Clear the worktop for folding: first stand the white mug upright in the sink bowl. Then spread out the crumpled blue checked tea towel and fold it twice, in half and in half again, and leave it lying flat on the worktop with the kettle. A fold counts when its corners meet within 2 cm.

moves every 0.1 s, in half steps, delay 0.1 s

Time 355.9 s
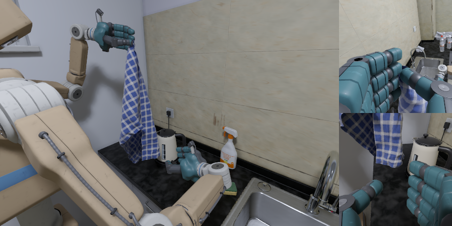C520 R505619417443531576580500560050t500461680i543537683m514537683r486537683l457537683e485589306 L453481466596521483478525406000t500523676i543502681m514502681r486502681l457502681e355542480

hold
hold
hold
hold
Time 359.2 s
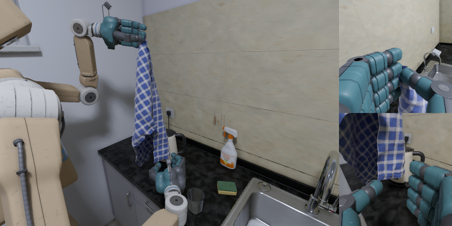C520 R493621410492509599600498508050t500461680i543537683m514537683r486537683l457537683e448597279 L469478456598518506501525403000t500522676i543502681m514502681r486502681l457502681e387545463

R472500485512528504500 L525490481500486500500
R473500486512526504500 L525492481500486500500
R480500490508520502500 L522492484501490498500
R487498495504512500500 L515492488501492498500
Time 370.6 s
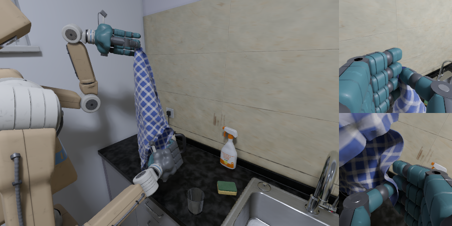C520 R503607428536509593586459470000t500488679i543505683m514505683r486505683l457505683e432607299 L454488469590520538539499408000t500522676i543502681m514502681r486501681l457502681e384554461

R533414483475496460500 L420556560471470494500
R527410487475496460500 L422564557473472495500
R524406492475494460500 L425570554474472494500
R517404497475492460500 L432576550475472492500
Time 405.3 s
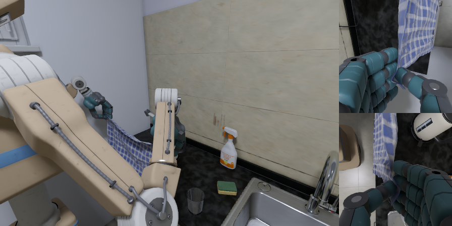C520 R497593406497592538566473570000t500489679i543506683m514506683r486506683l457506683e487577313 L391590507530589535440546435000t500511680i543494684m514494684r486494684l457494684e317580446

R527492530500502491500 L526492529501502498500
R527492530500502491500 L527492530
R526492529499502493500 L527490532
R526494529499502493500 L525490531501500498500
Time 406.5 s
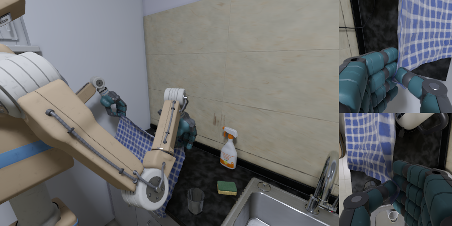C520 R513600425511593535564467569000t500489679i543506683m514506683r486506683l457506683e480582336 L408597525530590531438543434000t500511680i543494684m514494684r486494684l457494684e337577453

R512530513497502496500 L515532514499500502500
R513530514497502496500 L515532514499500502500
R512532513497502496500 L512532515499500502500
R511532510497502496500 L512534513497500501500
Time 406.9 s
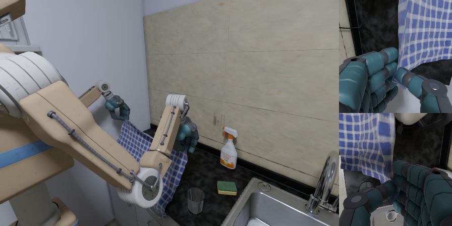C520 R517607428514594532564467569000t500489679i543506683m514506683r486506683l457506683e476584340 L411605529528591530437541434000t500511680i543494684m514494684r486494684l457494684e342576452

R509532509 L511536510497500501500
R509532509500502496500 L509536509499500502500
R507532508498502495500 L509534509499500502500
R507532508497502496500 L509534509499500502500
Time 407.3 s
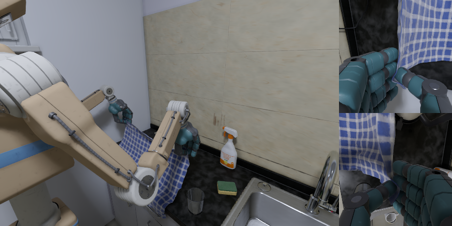C520 R519615431516594531564466569000t500489679i543506683m514506683r486506683l457506683e472586342 L414614532527592528437539433000t500511680i543494684m514494684r486494684l457494684e345576452

R505526507 L507528508
R504518505499500497500 L504520505
R502508501 L502508501500500500500
hold
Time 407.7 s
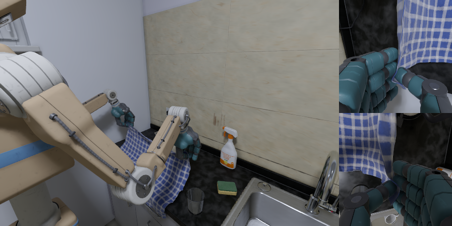C520 R521621433518594529564466569000t500489679i543506683m514506683r486506683l457506683e471586344 L416620534526593527437538432000t500511679i543494684m514494684r486494684l457494684e347575452

hold
hold
hold
hold
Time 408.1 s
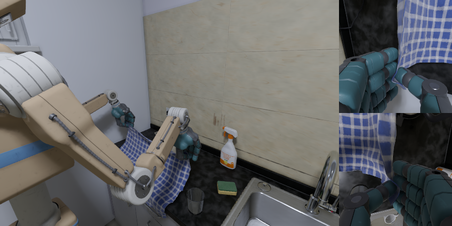C520 R521621433518594530564466569000t500489679i543506683m514506683r486506683l457506683e471586343 L416620534526593527437538432000t500511679i543494684m514494684r486494684l457494684e347575452

hold
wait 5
R495488493 L493488492
R491476487502500501500 L489476486503500499500
R486464479503500504500 L481464479504500497500
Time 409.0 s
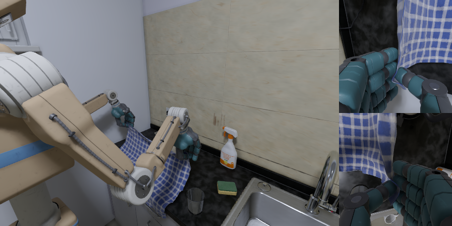C520 R520620432518594530564466569000t500489679i543506683m514506683r486506683l457506683e471586342 L415619533526593528437538432000t500511679i543494684m514494684r486494684l457494684e346576451

R481456475503498504500 L477454475505500496500
R480452474503498504500 L476450472506500496500
R480452474504498505500 L476452472506500496500
R481452475504498505500 L478454473504500497500
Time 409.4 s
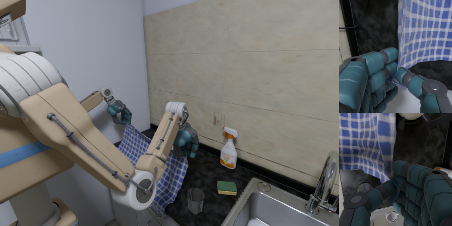C520 R516611427515593533564466569000t500489679i543506683m514506683r486506683l457506683e474585337 L411610528528590532438543434000t500511680i543494684m514494684r486494684l457494684e339580448

R481452477502498505500 L478452473504500497500
R481450477502498505500 L477450475504500497500
R481450475504498505500 L475452474505498496500
R481450475504498505500 L476452472505500496500
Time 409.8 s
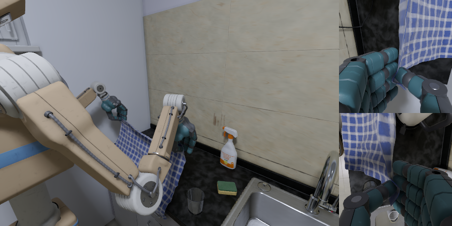C520 R512601422512593535564466569000t500489679i543506683m514506683r486506683l457506683e480583331 L406600522531588535440547436000t500511680i543494684m514494684r486494684l457494684e333581447

R480450474502498505500 L476450472504500497500
R481450475503498504500 L475450474504500497500
R483452476504498505500 L475452474505500496500
R481452475504498506500 L476452472506500496500
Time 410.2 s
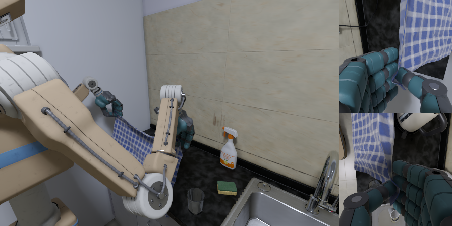C520 R508590416509592538564465569000t500489679i543506683m514506683r486506683l457506683e487577324 L401589516533586539441551437000t500512680i543494684m514494684r486494684l457494684e326580448

R481452475502498505500 L478452473505500498500
R486460479503498504500 L481462479503500499500
R489472486 L487474486501500498500
L492486494
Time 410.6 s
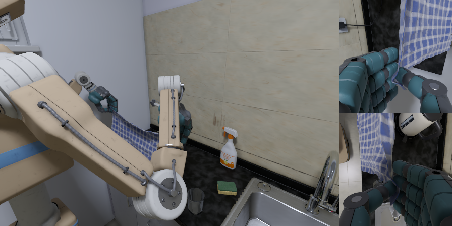C520 R504582412506591540564466569000t500489679i543506683m514506683r486506683l457506683e494570319 L397581511534584542442554439000t500512680i543494684m514494684r486494684l457494684e321578450

R496494498
hold
hold
R499496497502500501500
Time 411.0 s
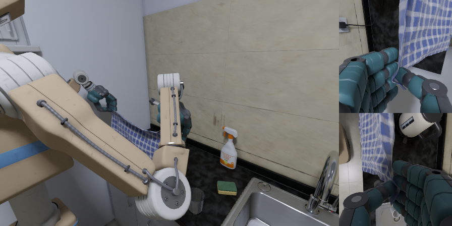C520 R504581412505591540564466569000t500489679i543506683m514506683r486506683l457506683e495570319 L397580511535584542442554439000t500512680i543494684m514494684r486494684l457494684e321578450

hold
hold
hold
R498496499
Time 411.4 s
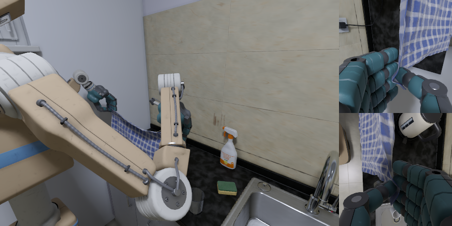C520 R504581411505591541564466569000t500489679i543506683m514506683r486506683l457506683e495570318 L397580511535584542442554439000t500512680i543494684m514494684r486494684l457494684e321578450

hold
hold
hold
R497496496
hold
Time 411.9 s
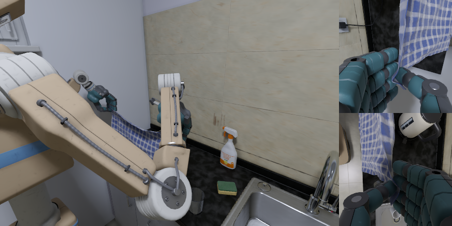C520 R504581412505591541564466569000t500489679i543506683m514506683r486506683l457506683e495570318 L397580511535584542442554439000t500512680i543494684m514494684r486494684l457494684e321578450

hold
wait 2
R492496489499500502500 L491496491
R481496479499498506500 L482496482
R473494466499498511500 L473496470501498503500
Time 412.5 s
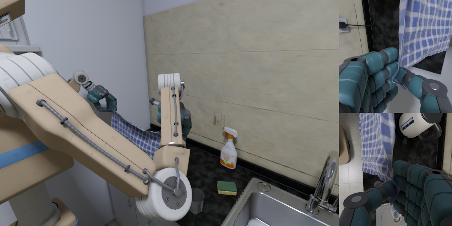C520 R503581410504591540564467569000t500489679i543506683m514506683r486506683l457506683e496568315 L396580510535584542442554439000t500512680i543494684m514494684r486494684l457494684e318578449

R466494456498498513500 L466494460500498504500
R465494455497498514500 L464494457500498504500
R465496455499498515500 L464496457500498504500
R465496455499498515500 L465498459498498504500
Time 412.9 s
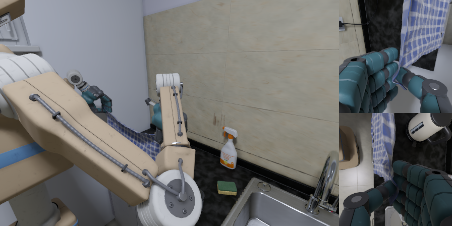C520 R495581402494592539566474570000t500489679i543506683m514506683r486506683l457506683e500560302 L389579501532585543442553438000t500512680i543494684m514494684r486494684l457494684e313579446

R465496455498498517500 L465498459498500504500
R466492460499498515500 L467494463
R472486468500496513500 L473490470
R485480481500498509500 L483482485500500500500
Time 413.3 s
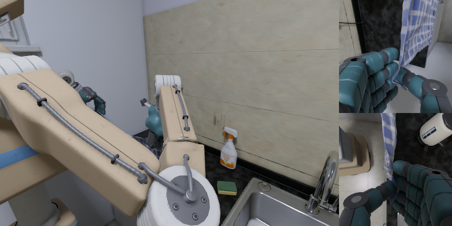C520 R488580393484591538567482572000t500489679i543506683m514506683r486506683l457506683e503545288 L382579493530585543441552438000t500512680i543494684m514494684r486494684l457494684e304577445

R496474494502500505500 L496476498501500498500
R504472502503500504500 L504474506504500497500
R508474506 L507476508504500497500
R512478511503500499500 L510482512
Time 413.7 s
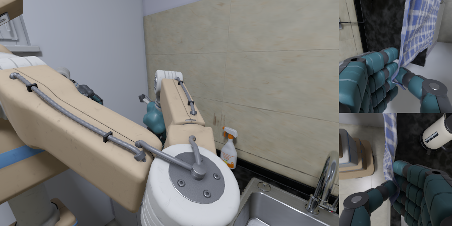C520 R487575392480590539568484572000t500489679i543506683m514506683r486506683l457506683e506536287 L382574493531584544442554439000t500512680i543494684m514494684r486494684l457494684e303574448

R514484516503500495500 L513488518502500496500
R517492520502500492500 L514494521
R519496523502500492500 L516496522503500499500
R519498525502502492500 L518496523
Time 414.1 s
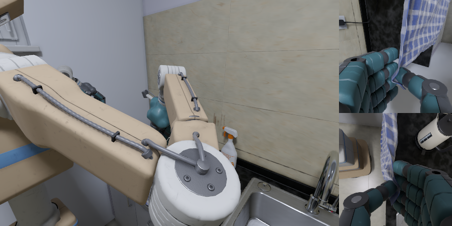C520 R492573396484590540567480572000t500489679i543506683m514506683r486506683l457506683e506543293 L386572497532583545443555439000t500512680i543494684m514494684r486494684l457494684e309575450

R519498525503502490500 L518498523
R519498523503502490500 L516498522
R519496523501502489500 L516498522501500498500
R518496523501502489500 L516496522502500496500
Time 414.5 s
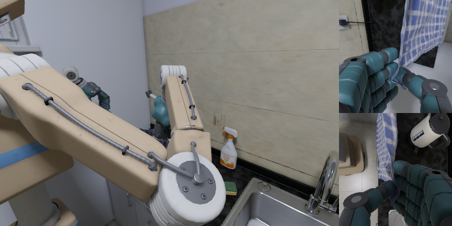C520 R497574402490590541566475571000t500489679i543506683m514506683r486506683l457506683e505552302 L390573502532583546443555439000t500512680i543494684m514494684r486494684l457494684e316576451

R517496524503502490500 L516498522
R516498522502500492500 L512498520504500497500
R512496515501500494500 L509496513
R504496505 L504496506501502498500
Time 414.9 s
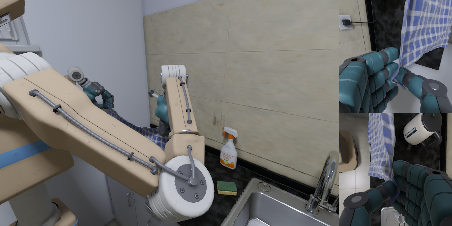C520 R501574408496591542565471570000t500489679i543506683m514506683r486506683l457506683e503558310 L394573507533582547444557440000t500512680i543494684m514494684r486494684l457494684e320577451

R500496500
R496496498501502498500
hold
hold
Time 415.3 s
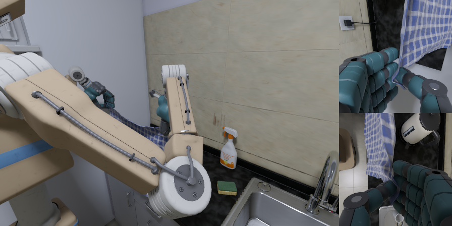C520 R501574408497590543565469569000t500489679i543506683m514506683r486506683l457506683e503558311 L395573508534582546444557440000t500512680i543494684m514494684r486494684l457494684e319576451

hold
hold
R499496497
R499496497 L498496499
